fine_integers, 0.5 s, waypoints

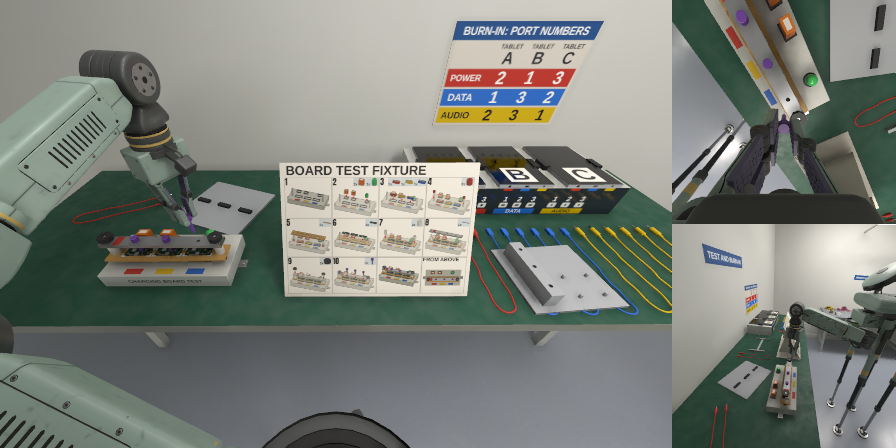R 665 310 195, 0 2 -100, 87 -49 -1, 14. Base. Head 0 41. Camera 240 0 536, 75 0 -66, 0 -100 0
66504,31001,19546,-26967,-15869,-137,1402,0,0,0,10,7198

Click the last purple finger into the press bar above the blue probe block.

66903,31801,17346,-26924,-15832,-279,15,-5,-7,1,15,7198
